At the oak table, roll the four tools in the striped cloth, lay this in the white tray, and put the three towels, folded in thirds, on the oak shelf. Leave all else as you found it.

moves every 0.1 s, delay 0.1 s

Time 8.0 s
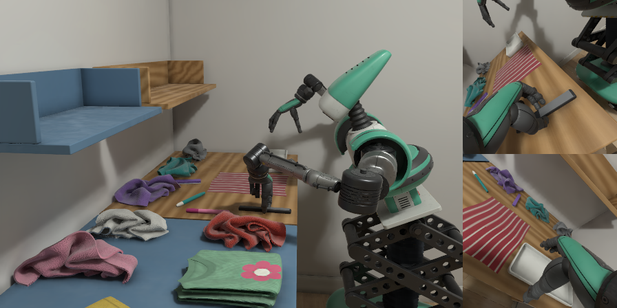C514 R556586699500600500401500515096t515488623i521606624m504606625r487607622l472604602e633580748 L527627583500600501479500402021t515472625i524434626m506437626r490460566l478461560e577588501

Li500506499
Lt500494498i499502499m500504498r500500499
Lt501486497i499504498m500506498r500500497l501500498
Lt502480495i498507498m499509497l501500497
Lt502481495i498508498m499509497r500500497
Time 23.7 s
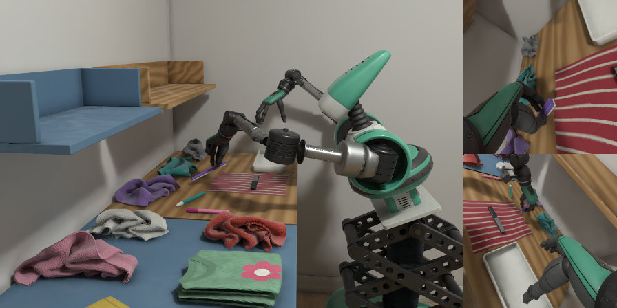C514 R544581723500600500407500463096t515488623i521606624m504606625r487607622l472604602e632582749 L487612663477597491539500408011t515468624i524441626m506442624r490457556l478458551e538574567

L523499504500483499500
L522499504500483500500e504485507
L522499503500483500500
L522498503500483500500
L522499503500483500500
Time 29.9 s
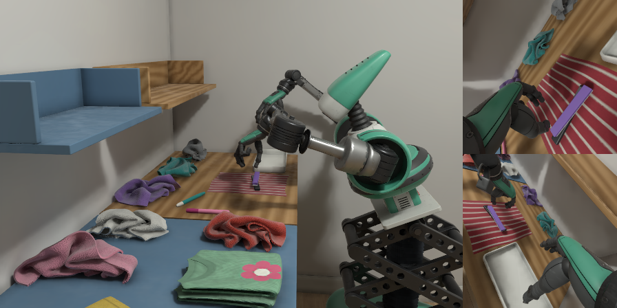C514 R544581723500600500407500463096t515488623i521606624m504606625r487607622l472604602e632582749 L517610650495598481591497459038t515480624i524427625m506427625r490460566l479461560e540564566

L484500466502517498500
L484500466502517498500
L484500466501517498500
L484500466501517497500
L484500466502517497500
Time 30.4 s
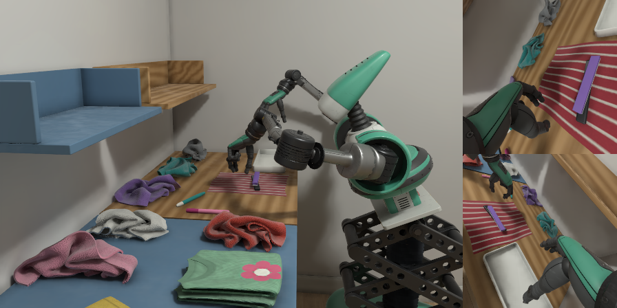C514 R544581723500600500407500463096t515488623i521606624m504606625r487607622l472604602e632582749 L508610632493599485574495433038t515480624i524427625m506427625r490460566l479461560e543571541

L484500466502517498500e514511469
L484500466502517498500e514510473
L484499466502517498500e513510477
L484501466502517497500
L484500466501517498500
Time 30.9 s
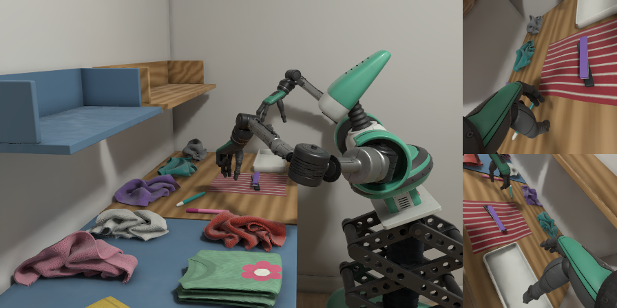C514 R544581723500600500407500463096t515488623i521606624m504606625r487607622l472604602e632582749 L501610617494599491553495415038t515480624i524427625m506427625r490460566l479461560e550577525

L484500466501517498500
L484500467502517498500
L484500467502517497500
L484500466501517498500
L484500466501517498500e499501502
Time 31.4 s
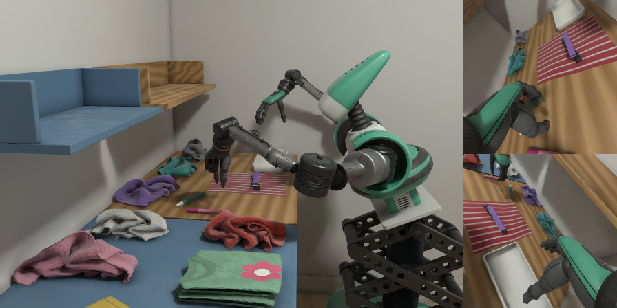C514 R544581723500600500407500463096t515488623i521606624m504606625r487607622l472604602e632582749 L492610599496600496524497403038t515480624i524427625m506427625r490460566l479461560e553583520

L485500467501517498500
L485500468502517498500
L486505471501515498500
L488509475501513498500
L492515483500509499500
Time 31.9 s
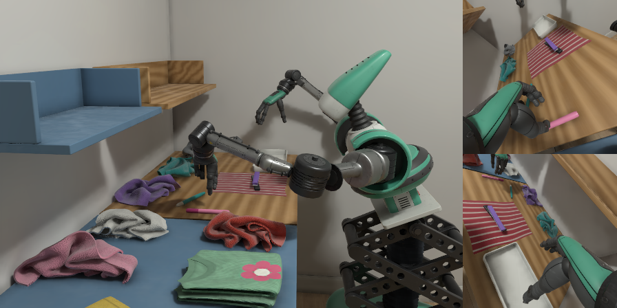C514 R544581723500600500407500463096t515488623i521606624m504606625r487607622l472604602e632582749 L483611581499600500492500400038t515480624i524427625m506427625r490460566l479461560e551584523

L496519491
L499516497499502500500
L500511499
L500505500500500500500
hold
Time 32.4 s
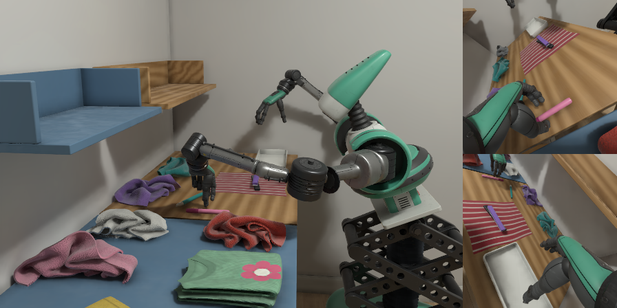C514 R544581723500600500407500463096t515488623i521606624m504606625r487607622l472604602e632582749 L481619578500600500485500401038t515480624i524427625m506427625r490460566l479461560e549587525

hold
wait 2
L501501500
L501502500
L500506501
L499509501
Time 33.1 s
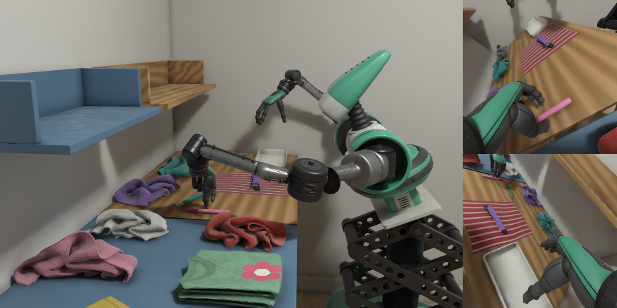C514 R544581723500600500407500463096t515488623i521606624m504606625r487607622l472604602e632582749 L481619578500600500486500401038t515480624i524427625m506427625r490460566l479461560e550587524

L500512501
L500513501
L500512501e500502499
L500510501e500500499
L500507501
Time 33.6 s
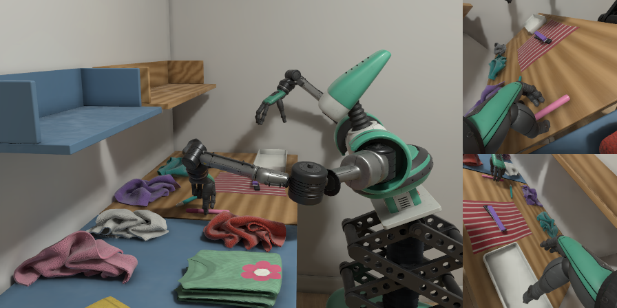C514 R544581723500600500407500463096t515488623i521606624m504606625r487607622l472604602e632582749 L481626578500600500486500401038t515480624i524427625m506427625r490460566l479461560e550590524

L500503501
L500502500
Lt500499500m500499500
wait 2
Lt500495500i500504500m500504500
hold
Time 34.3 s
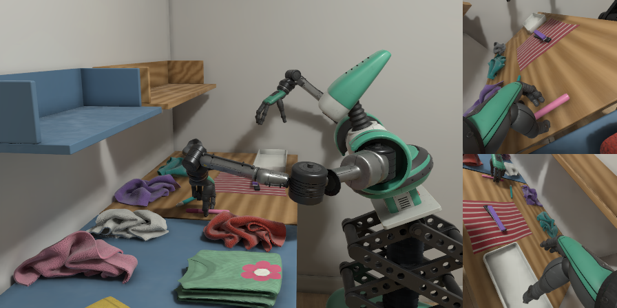C514 R544581723500600500407500463096t515488623i521606624m504606625r487607622l472604602e632582749 L481627579500600500486500401038t515480624i524427625m506427625r490460566l479461560e550590524

Lt500494500i499504500m500505500
Lt500494500i499504500m500505500
Lt500494499i500504500m500505500
Lt500494499i500504500m500505500
Lt500494499i500504500m500505500
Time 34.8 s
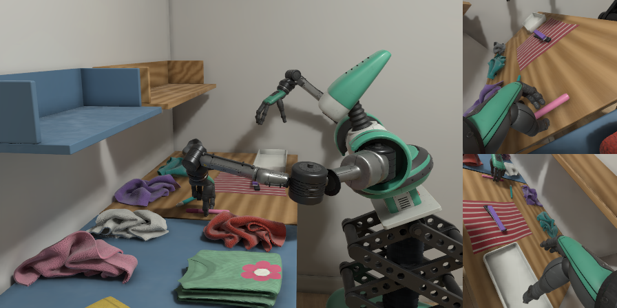C514 R544581723500600500407500463096t515488623i521606624m504606625r487607622l472604602e632582749 L481627578500600500486500401026t515476625i524434625m506435625r490460566l479461560e550590524

Lt500495500i500504500m500505500
Li500504500m500505500
Lt500497500i500505500m500505500
Lt500496500i500505500m500505500
Lt500498500i500505500m500502500
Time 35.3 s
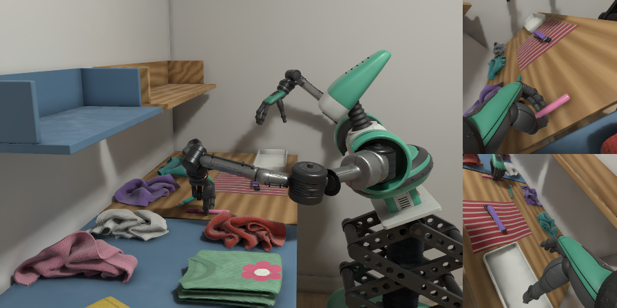C514 R544581723500600500407500463096t515488623i521606624m504606625r487607622l472604602e632582749 L481627579500600500486500401015t515470624i524439625m506442625r490460566l479461560e550590524

Lt500501500i500505500m500499500
Li500505500
Lt500496499i500501499m500502499
Lt501490498i499502499m500505499r500500499l500500499
Lt501486497i499504498m500506498r500500497l500500497
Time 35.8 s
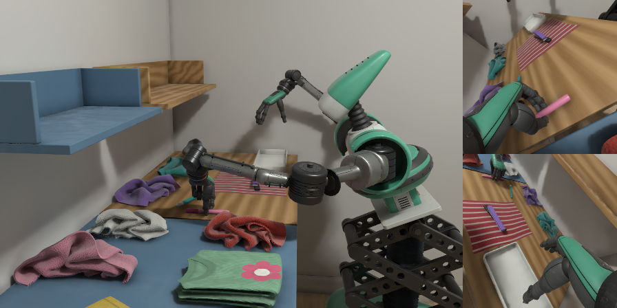C514 R544581723500600500407500463096t515488623i521606624m504606625r487607622l472604602e632582749 L481627579500600500486500401013t515471625i524443626m506442625r490460566l479461560e550590524

Lt501486496i499505498l501500497
Li499506498m499506497r500500497
Lt501488497r500500497l501499497
hold
Lr500500497l500500498
Lr500499497l500500498
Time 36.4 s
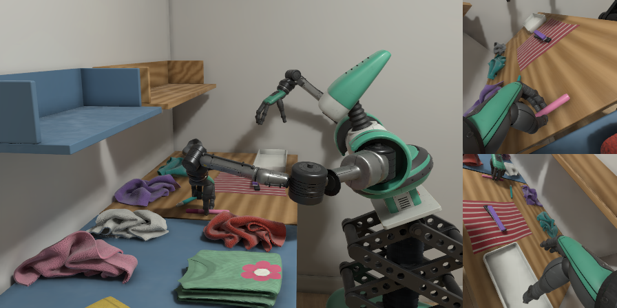C514 R544581723500600500407500463096t515488623i521606624m504606625r487607622l472604602e632582749 L481627579500600500486500401010t515469624i524443625m506443625r490460560l479460555e550590524

L500501500
L500498500r500499498l500499498
L500493500
L500485500
L501480501r499499499l500499499
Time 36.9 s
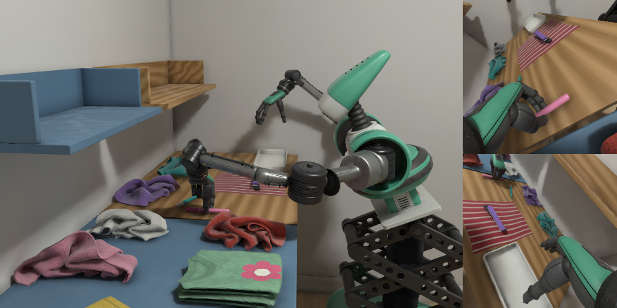C514 R544581723501600500407500463096t515488623i521606624m504606625r487607622l472604602e632582749 L481625579500600500486500401010t515469624i524443625m506444625r490459557l479460552e550589524

L502478502500499500500
L505482507501496501500
L510487514501491501500r500499499l500499499
L515492520502487502500
L518496526503485502500
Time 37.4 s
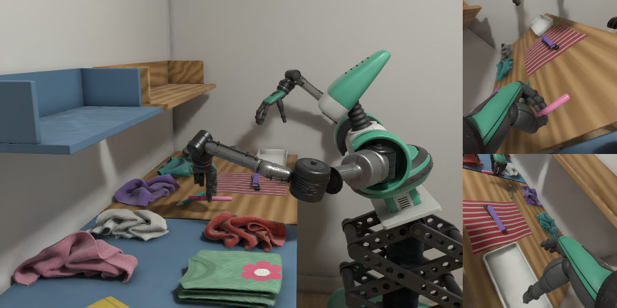C514 R544581723500600500407500463096t515488623i521606624m504606625r487607622l472604602e632582749 L484616583499600501495501400010t515469624i524443625m506444625r490458556l478458551e551587522

L520498529504484502500e516499482
L521499530504483503500e515497484
L522499529503483503500e514497486
L522499529503483502500
L521499530504482502500
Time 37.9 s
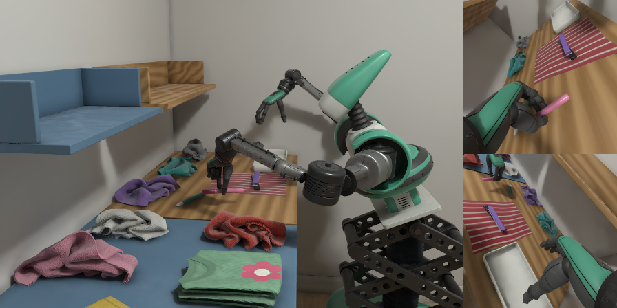C514 R544581723500600500407500463096t515488623i521606624m504606625r487607622l472604602e632582749 L494616598493600505524507403010t515469624i524443625m506444625r490458556l478458551e558586514

L521499530504482502500
L521498530504483502500
L521498530503483502500
L521499530503483502500
L521499531503482503500e489492511
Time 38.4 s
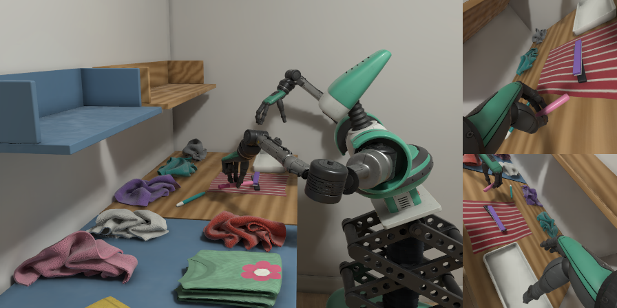C514 R544581723500600500407500463096t515488623i521606624m504606625r487607622l472604602e632582749 L505615614487599508553513416010t515469624i524443625m506444625r490458556l478458551e559585513

L521499531503482503500e485491516
L521499530503482502500
L521499530504483502500
L521499530504483502500
L522499530504482502500
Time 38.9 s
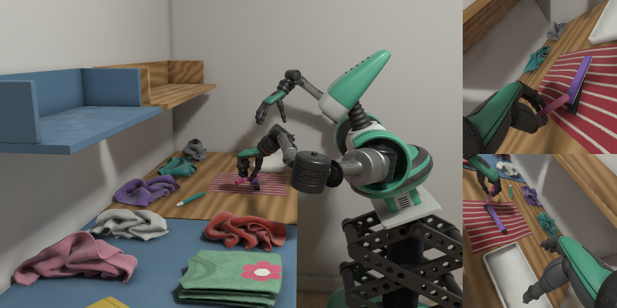C514 R544581723500600500407500463096t515488623i521606624m504606625r487607622l472604602e632582749 L516615630480598509575521437010t515469624i524443625m506444625r490458556l478458551e551582523

L522499531503482503500e476490547
L521499531503482503500e478489552
L521499531503482502500e482490557
L521499530503483502500
L521499530503483502500
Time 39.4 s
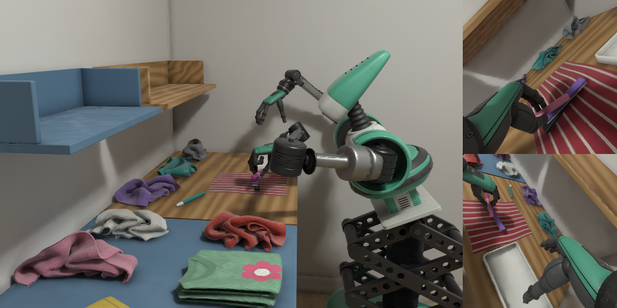C514 R544581723500600500407500463096t515488623i521606624m504606625r487607622l472604602e632582749 L527615646473596507590527466010t515469624i524443625m506444625r490458556l478458551e540578547

L519503526502485502500e496494553
L514506521502488502500e501488542
L508510513501492501500e503490528
L503513506e502498515
L500516502
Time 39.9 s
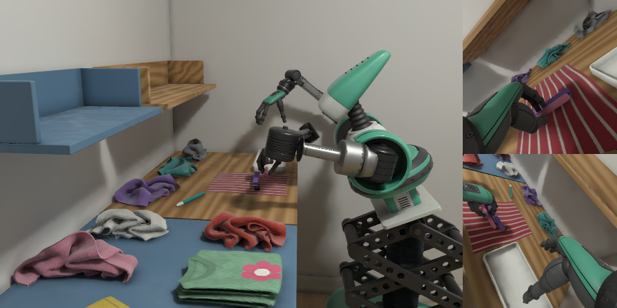C514 R544581723501600500407500463096t515488623i521606624m504606625r487607622l472604602e632582749 L534617656469595504594531487010t515469624i524443625m506444625r490458556l478458551e538574572

L499517501
L499513500
L499509500
hold
L500501500
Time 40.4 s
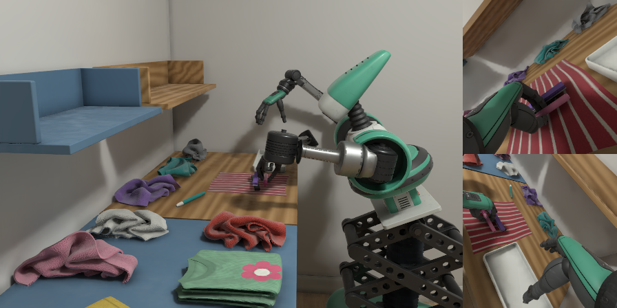C514 R544581723500600500407500463096t515488623i521606624m504606625r487607622l472604602e632582749 L533625657470595504594531487010t515469624i524443625m506444625r490458556l478458551e538577573

hold
hold
hold
L502500499t500491498i499504499m500505498
L503501499t500497499i500501499m500502499
Lt500501500i500499500m500499500
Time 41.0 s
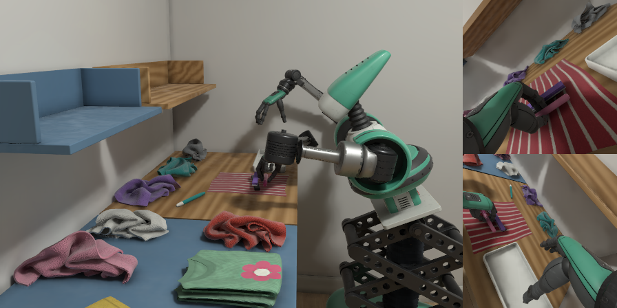C514 R544581723500600500407500463096t515488623i521606624m504606625r487607622l472604602e632582749 L533625657470595504594531487011t515469625i524443625m506444625r490458556l478458551e538577573

Lt500501500m500498500
L501500500t500501500i500498500m500498500
Lt500502500i500497500m500498500
Lt500504500i500496500m500496500
Lt500503500i500495500m500494500r500501502l500501501
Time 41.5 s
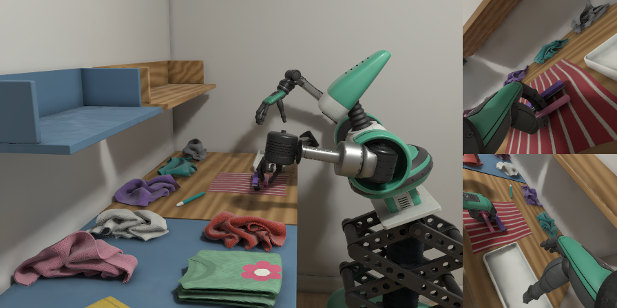C514 R544581723500600500407500463096t515488623i521606624m504606625r487607622l472604602e632582749 L534625656470595504594531487015t515471625i524441625m506441625r490458556l478458551e538577574

Lt500499500i500496500r500501504l501502503
Ll501502506
Lr500501506l500501504
L500498500
L502493499r500501505l500500502
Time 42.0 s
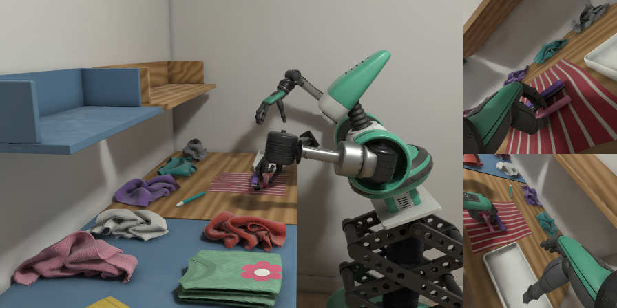C514 R544581723500600500407500463096t515488623i521606624m504606625r487607622l472604602e632582749 L534625656470595504594531487022t515472625i524435625m506435625r490459561l478460556e538577574

L503487499r500500502e502491501
L505480499r500500502e503482499
L506475500l501500501e506474501
L505477500e507473500
L504483500l500500501e508475501
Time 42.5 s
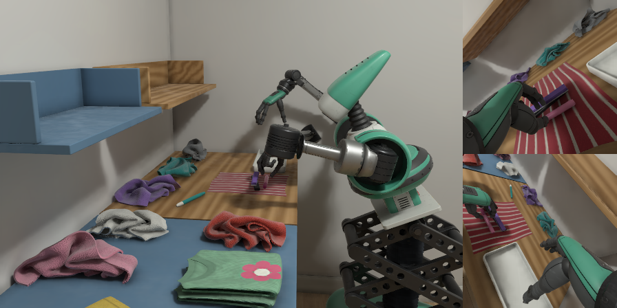C514 R544581723500600500407500463096t515488623i521606624m504606625r487607622l472604602e632582749 L536618656470595504594531487021t515472625i524435625m506435625r490460565l478460558e539570573

L502491499e505484499
Ll500501501
hold
L500498500
L500499499t500502500i500498500m500498500
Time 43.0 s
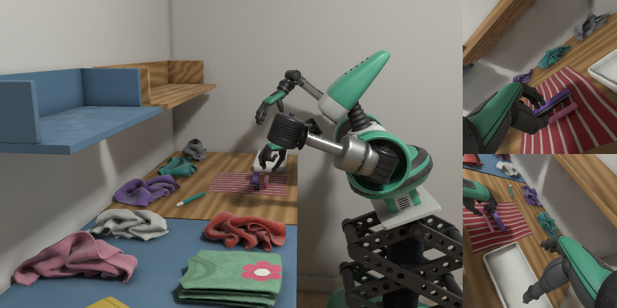C514 R544581723501600500407500463096t515488623i521606624m504606625r487607622l472604602e632582749 L537614656470595504594530487021t515472625i524435625m506435625r490460566l478461559e541563573

L497499497t500507500i500492500m500493500
L491500494500501499500i500493500m500493500
L481499486500503497500
L471499479499505496500
L464498473498507496500e502505453
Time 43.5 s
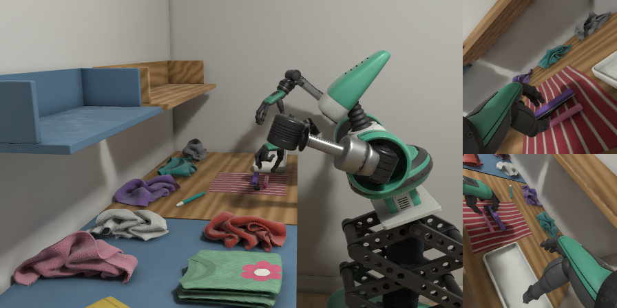C514 R544581723500600500407500463096t515488623i521606624m504606625r487607622l472604602e632582749 L534613654471596504594530486034t515478625i524429625m506429625r490460566l478461559e540564567

L461498471498508495500e505507451
L460497471499508495500e508507452
L459499470498507495500
L458498470498507495500
L459498470498507495500
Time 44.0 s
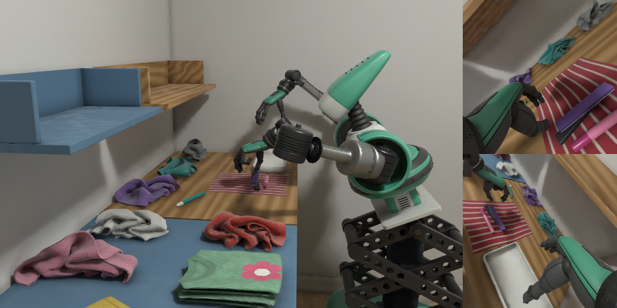C514 R544581723500600500407500463096t515488623i521606624m504606625r487607622l472604602e632582749 L513613639481598504594520472035t515478625i524428625m506428625r490460566l478461559e543568543

L459498470499507495500
L459498470499507495500
L459498471498507495500e507504485
L460498471498508496500
L460498471498508496500
